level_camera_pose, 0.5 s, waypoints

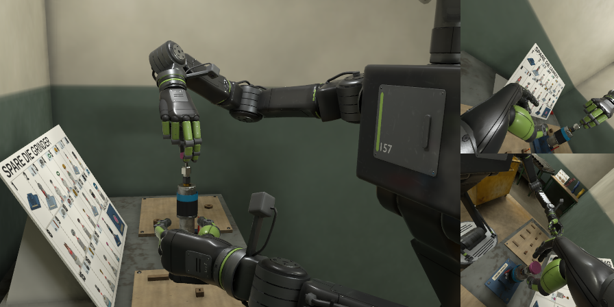R -88 191 905, 1 100 1, 34 1 -94, 38, tips 15 20 124, 24 73 125, 6 74 125, -10 40 64, -22 39 58. L -68 253 656, -15 0 99, 99 0 15, 25, tips 15 -19 124, 15 -74 125, 7 -43 74, -10 -40 66, -21 -39 59. Base. Camera 415, 0 20 98, 100 -2 0
R478548476501600501534501406038t500500500i500500500m500500500r500500500l500500500 L483563414485500599599500515025t500500500i500500500m500500500r500500500l500500500 B500500500

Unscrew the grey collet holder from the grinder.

R478547476501600500435501424038i500501500m500501500r500500502l500500502 L483563414485500599599500515024t500501500i500499500
